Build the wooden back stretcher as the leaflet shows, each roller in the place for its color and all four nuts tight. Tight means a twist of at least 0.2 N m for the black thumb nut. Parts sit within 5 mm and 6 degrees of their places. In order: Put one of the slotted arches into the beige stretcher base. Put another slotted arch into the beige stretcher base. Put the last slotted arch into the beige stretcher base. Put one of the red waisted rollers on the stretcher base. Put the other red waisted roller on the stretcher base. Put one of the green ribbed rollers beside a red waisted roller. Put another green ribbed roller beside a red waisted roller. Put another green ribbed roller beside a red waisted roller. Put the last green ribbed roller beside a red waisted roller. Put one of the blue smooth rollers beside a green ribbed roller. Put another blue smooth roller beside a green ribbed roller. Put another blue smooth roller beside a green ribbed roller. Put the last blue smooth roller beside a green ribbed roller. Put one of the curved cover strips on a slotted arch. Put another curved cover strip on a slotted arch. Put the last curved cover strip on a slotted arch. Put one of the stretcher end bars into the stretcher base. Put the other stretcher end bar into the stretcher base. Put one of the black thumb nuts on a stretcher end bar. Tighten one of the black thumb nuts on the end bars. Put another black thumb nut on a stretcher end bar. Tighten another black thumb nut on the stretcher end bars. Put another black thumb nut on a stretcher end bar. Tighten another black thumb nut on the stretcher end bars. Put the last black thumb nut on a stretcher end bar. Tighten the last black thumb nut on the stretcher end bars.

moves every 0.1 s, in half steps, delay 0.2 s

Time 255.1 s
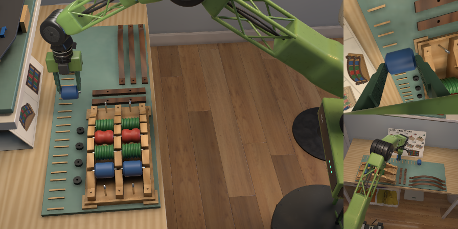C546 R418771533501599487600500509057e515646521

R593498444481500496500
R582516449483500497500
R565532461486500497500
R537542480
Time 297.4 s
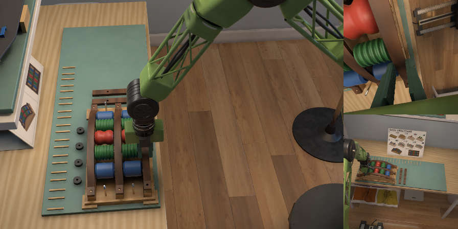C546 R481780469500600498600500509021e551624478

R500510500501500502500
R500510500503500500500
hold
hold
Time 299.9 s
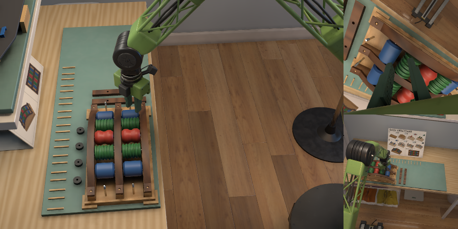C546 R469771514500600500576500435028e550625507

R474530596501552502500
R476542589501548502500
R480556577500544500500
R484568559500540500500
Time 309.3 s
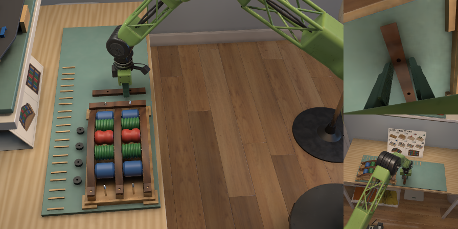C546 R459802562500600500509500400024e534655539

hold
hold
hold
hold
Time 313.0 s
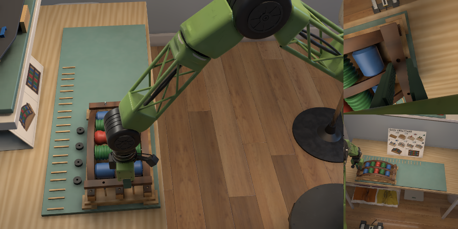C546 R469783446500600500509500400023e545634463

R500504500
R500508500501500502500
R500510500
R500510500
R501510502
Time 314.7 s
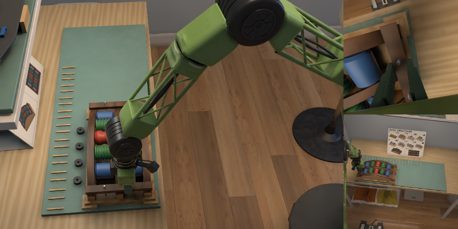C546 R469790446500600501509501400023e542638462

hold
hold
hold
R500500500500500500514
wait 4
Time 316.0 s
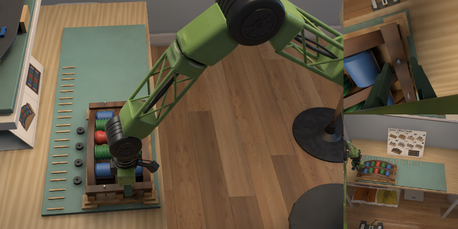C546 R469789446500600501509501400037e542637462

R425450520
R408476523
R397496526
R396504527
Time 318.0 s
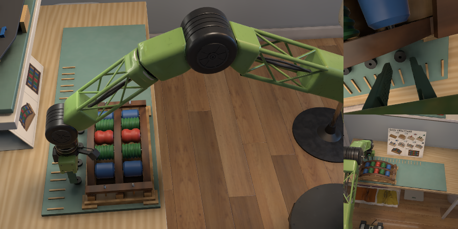C546 R427797460500600500509500400037e521669473

R502516499
hold
hold
hold
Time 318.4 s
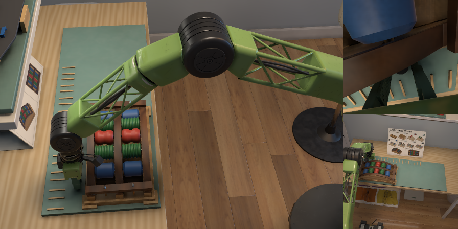C546 R428802460500600500509500400037e521671472

R498500501500500500478
hold
R500500500
hold
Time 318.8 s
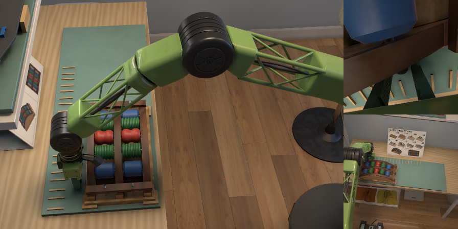C546 R427802460500600500509500400027e520671473

hold
hold
hold
hold
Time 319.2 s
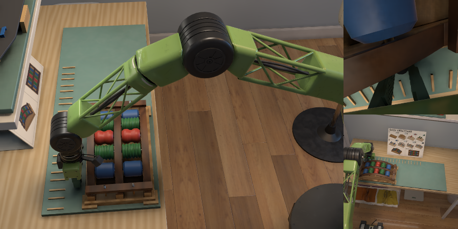C546 R428802460500600500509500400026e520671472

R500458500
R500416500500496500500
R506408498500468500500
R512434496500440497500
R518448494500428497500
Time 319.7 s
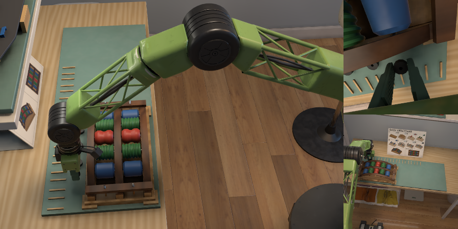C546 R428790460499600500514500401026e523665473

R527452493500426500500
R534462489500426500500
R538470487500426500500
R538478487500426500500
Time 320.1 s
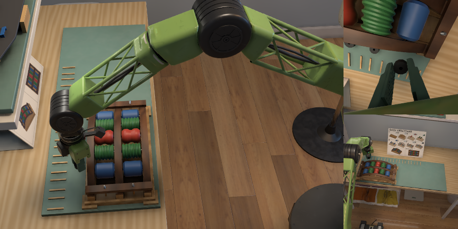C546 R433779458500600500564500423026e529655473

R541482488500426500500
R543486488499426498500
R543488488500426497500
R541490488502426499500
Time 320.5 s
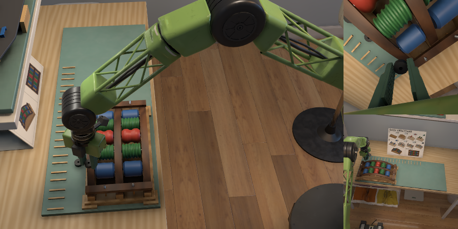C546 R443774455500600500597500477026e536644471

R542492486500426500500
R543496488500426500500
R543496488500426500500
R544498485499426498500
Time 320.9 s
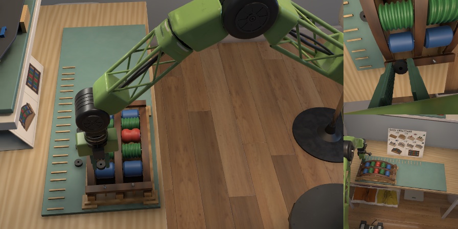C546 R452772453500600500594500534026e541637469

R545498487499426498500
R545502487500426500500
R547506486500426500500
R547514486500426500500
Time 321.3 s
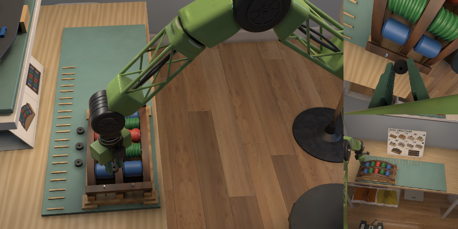C546 R462772449500600500560500580026e546631467

R545522487502428499500
R533536491502436499500
R519542496500448500500
R509530498499470498500
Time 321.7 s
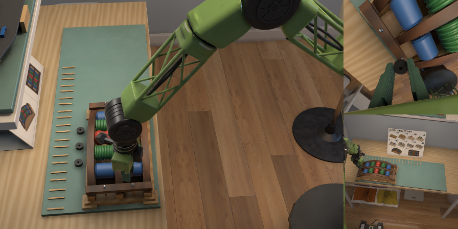C546 R471776447500600500516500599026e549629465

R503512498
hold
hold
hold
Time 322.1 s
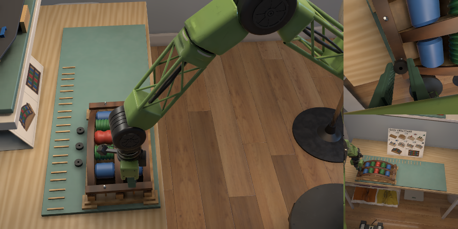C546 R473781446501600500497500600026e547631463

R501506502
R501514502
R498516501
R500514500
R500516500
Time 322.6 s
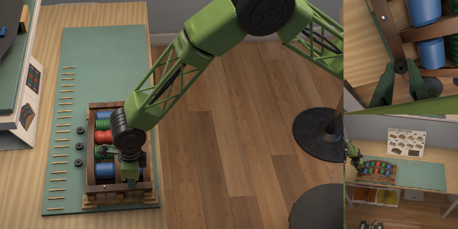C546 R472784446501600500497500600026e546633463

R500516500501506502500
R500510500501534502500
R500504500500564500500
R500504500500578500500
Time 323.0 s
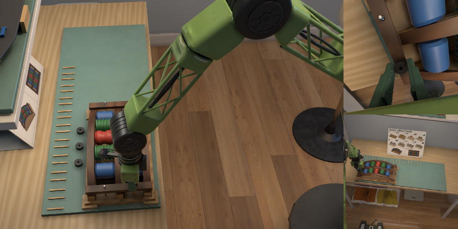C546 R473786446500600500503500600026e545634463

R498504501500582500500
R500504500500582500500
R500504500500580500500
R500504500500580500500
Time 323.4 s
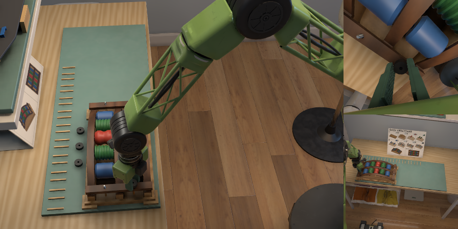C546 R473786446500600500558500581026e545634463

R498504501500582500500
R500504500500582500500
R500504500501582502500
R500504500500582500500
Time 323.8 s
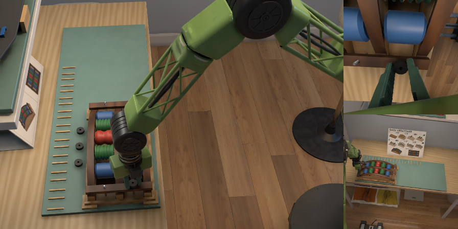C546 R473786446500600500595500533026e545634463

R500504500500580500500
R498504501500580500500
R498504501500582500500
R498504501500582500500
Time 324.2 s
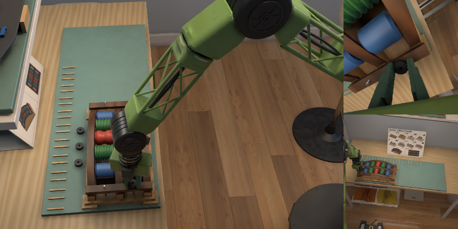C546 R473786446500600500596500472026e545634463

R498504501500582500500
R498504501501582502500
R498504501500580500500
R498504501500580500500
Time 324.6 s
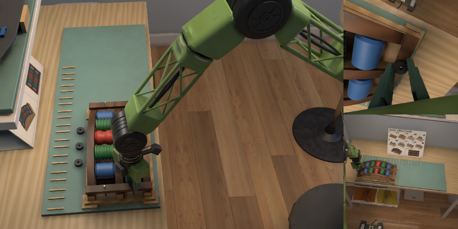C546 R473786446500600500555500416026e545634463

R498504501501582502500
R498504501500582500500
R498504501500582500500
R498504501500582500500
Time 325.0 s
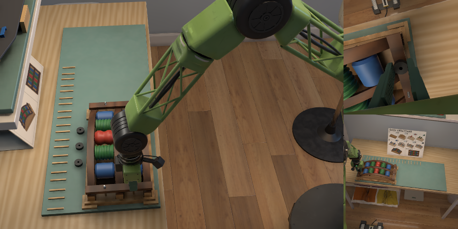C546 R473786446500600500504500400026e545634463

R498504501500580500500
R498504501500580500500
R498504501500582500500
R498504501500582500500
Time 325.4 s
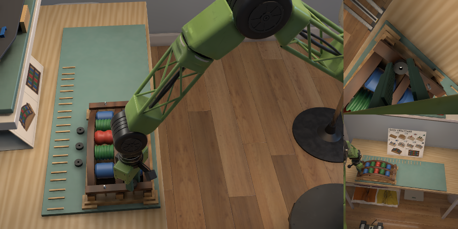C546 R473786446500600500439500421026e545634463

R498504501500582500500
R498504501500582500500
R498504501500580500500
R498504501500580500500
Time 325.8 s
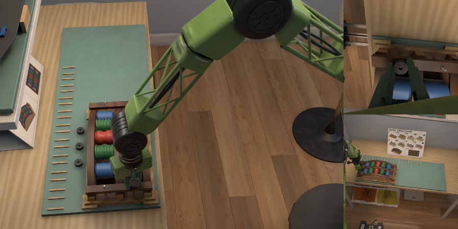C546 R473786446500600500404500472026e545634463

R498504501500582500500
R498504501500582500500
R498504501500582500500
R500504503500580500500
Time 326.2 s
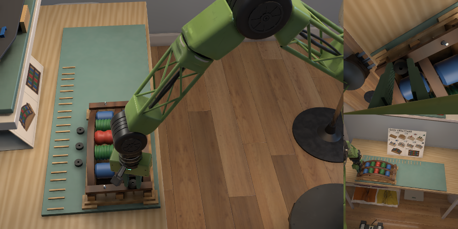C546 R473786446500600500405500533026e545634463

R500504503500580500500
R498504501500582500500
R498504501500576500500
R498504501500546500500
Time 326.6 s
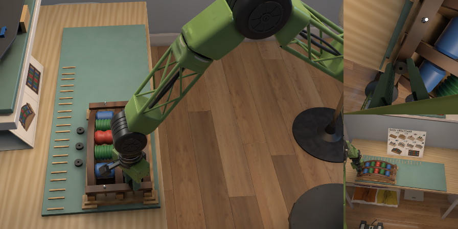C546 R473786446500600500442500581026e545634463

R498504501500516500500
hold
hold
R501502502500496500510
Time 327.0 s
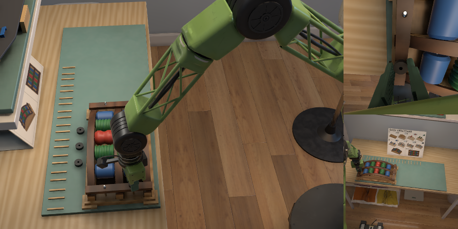C546 R473786446500600500460500592026e545634463

R501502502500486500507
R498500501500460500500
R500498500500434500500
R500500500500422500500
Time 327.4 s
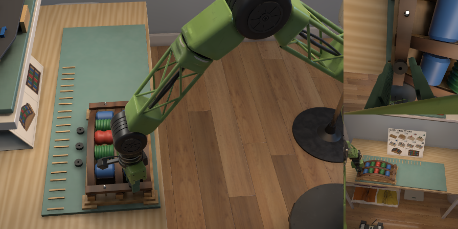C546 R473787447500600500446500584033e545634463

R500500500500420500500
R500500500500422500500
R500500500500422500500
R500500500500420500500
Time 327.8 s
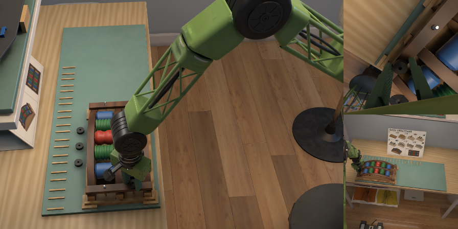C546 R473786447500600500408500539033e545634463

R500500500502420499500
R500500500502422499500
R500500500500422500500
R500500500500420500500
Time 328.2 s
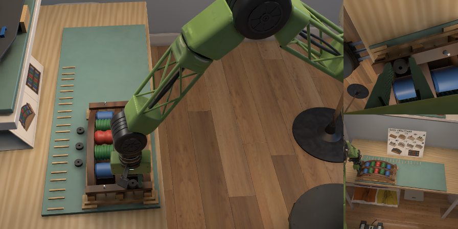C546 R473786446500600501401500486033e545634463

R500500500500420500500
R500502500499420498500
R501500502499420498500
R500500500500422500500
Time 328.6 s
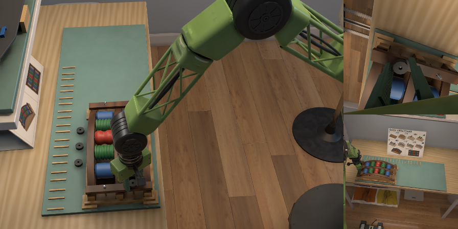C546 R473787446500600500427500431033e545634463

R500500500500422500500
R500500500500420500500
R500500500500420500500
R500500500500420500500
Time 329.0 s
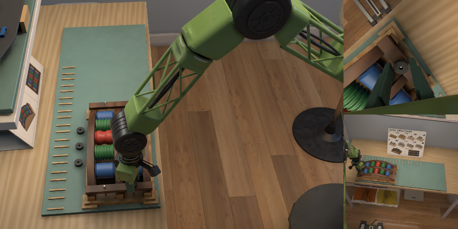C546 R473786447500600500488500401033e545634463

R500500500500422500500
R500500500500422500500
R500500500500420500500
R500500500500420500500
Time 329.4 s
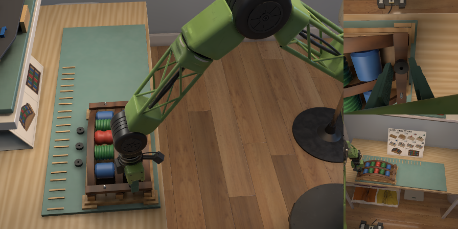C546 R473786447500600500540500408033e545634463

R500500500500420500500
R500500500500420500500
R500500500502422499500
R500500500502422499500
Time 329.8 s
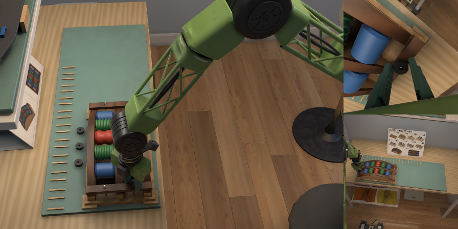C546 R473786447500600500590500456033e545634463

R499500498500420500500
R500500500500420500500
R500500500500422500500
R500500500500422500500
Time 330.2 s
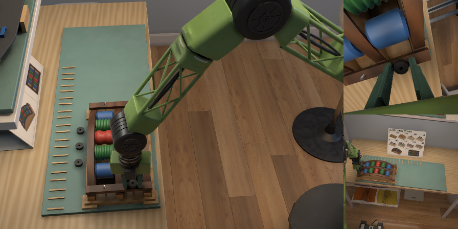C546 R473786446500600501599500516033e545634463

R500500500500420500500
R500500500500420500500
R500500500499420498500
R500500500499420498500
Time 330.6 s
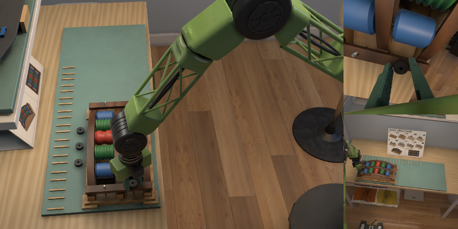C546 R473786446500600500577500564033e545634463

R500500500500422500500
R500500500500422500500
R500500500500426500500
R500500500500454500500
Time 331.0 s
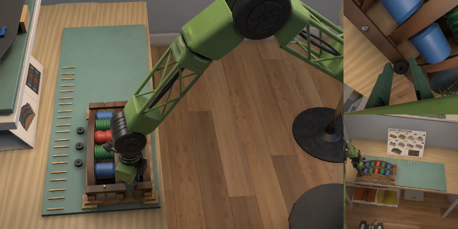C546 R473786446500600500518500598033e545634463

R500500500
hold
hold
R500500500500504500484
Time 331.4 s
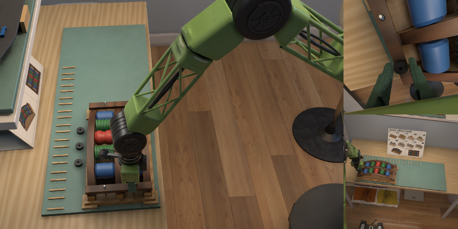C546 R473786446500600500498500600033e545634463

R500500500500512500500
R500500500500538500500
R501500502500566500500
R501500502500578500500
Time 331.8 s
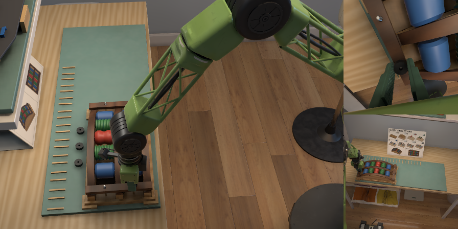C546 R473787446500600500506500600025e545634463

R500500500500580500492
R500500500501580502500
R500500500501580502500
R500500500500580500500
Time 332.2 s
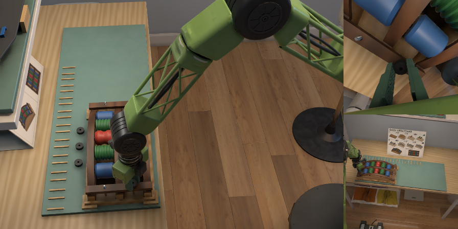C546 R473787446500600500567500574024e545634463

R500500500500580500500
R500500500500578500500
R500500500500578500500
R500500500501580502500
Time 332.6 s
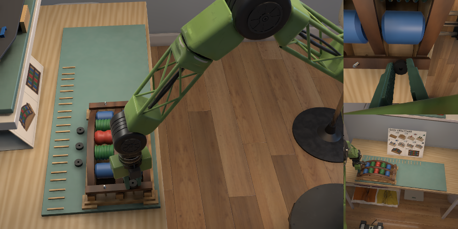C546 R473787447500600500596499529024e545634463

R500500500501580502500
R499500498500580500500
R497500500500580500500
R497500500501580502500
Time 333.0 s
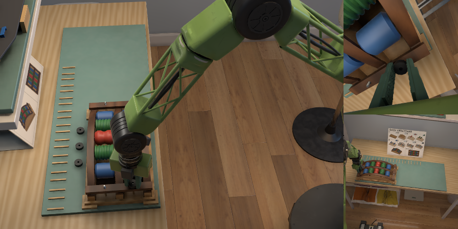C546 R473787447501600500592500461024e544634463

R497500500501580502500
R497500500501580502500
R497500500501578502500
R497500500501578502500
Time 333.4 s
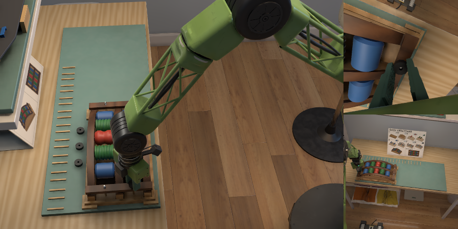C546 R473787446501600500553500415024e545634463

R498500501501580502500
R498500501501580502500
R498500501501580502500
R498500501501580502500
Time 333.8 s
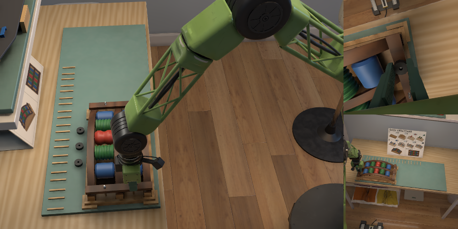C546 R473787446500600500494500400024e545634463

R498500501500580500500
R498500501500580500500
R497500502502578499500
R498500501502578499500
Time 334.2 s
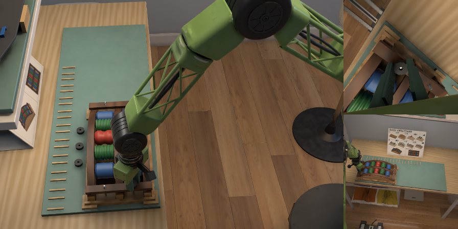C546 R473787446500600500437500422024e545634463

R498500501501580502500
R500500503501580502500
R498500504500580500500
R500500503500580500500
